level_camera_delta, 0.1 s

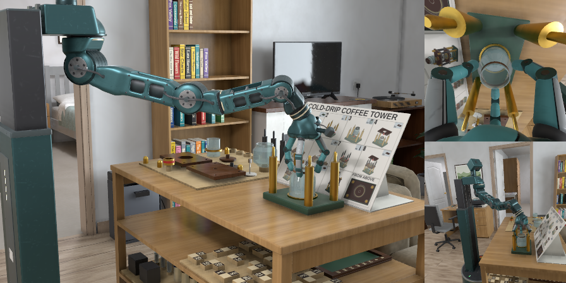R 261 347 1480, -1 100 0, -99 -1 -15, 70, tips 0 -43 152, 38 22 153, -37 21 152. Base. Camera 1273, 0 18 98, 100 1 0

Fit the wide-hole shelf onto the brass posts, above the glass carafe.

R500488500500500500501t500500500i500500500m500500500 B500500500
